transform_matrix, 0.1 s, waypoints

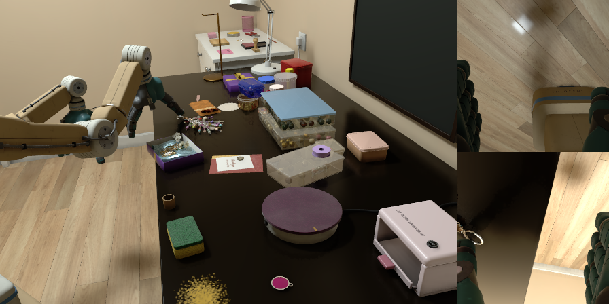R 774 -41 774, 33 23 -91, -77 63 -12, 156, tips 0 -96 180, 43 93 184, 14 93 184, -14 93 184, -43 93 184. L 643 243 622, -11 0 -99, 0 -100 0, 156, tips 0 97 180, 43 -93 183, 14 -93 183, -14 -93 183, -43 -93 183. Camera -147 -1031 1282, 72 52 -45, 56 -83 -6
right matrix: -0.547 -0.768 0.333 0.774 -0.742 0.629 0.230 -0.041 -0.386 -0.122 -0.914 0.774; gripper: 0.156; thumb: 0.000 -0.096 0.180; index: 0.043 0.093 0.184; middle: 0.014 0.093 0.184; ring: -0.014 0.093 0.184; little: -0.043 0.093 0.184
left matrix: 0.994 -0.002 -0.106 0.643 -0.002 -1.000 -0.002 0.243 -0.106 0.003 -0.994 0.622; gripper: 0.156; thumb: 0.000 0.097 0.180; index: 0.043 -0.093 0.183; middle: 0.014 -0.093 0.183; ring: -0.014 -0.093 0.183; little: -0.043 -0.093 0.183

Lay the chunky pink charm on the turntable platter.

right matrix: -0.548 -0.769 0.329 0.775 -0.744 0.628 0.228 -0.041 -0.382 -0.120 -0.916 0.766; thumb: 0.000 -0.096 0.181; index: 0.043 0.093 0.183; middle: 0.014 0.094 0.184; ring: -0.014 0.093 0.183; little: -0.043 0.093 0.183
left matrix: 0.995 -0.002 -0.103 0.644 -0.002 -1.000 -0.002 0.243 -0.103 0.002 -0.995 0.622
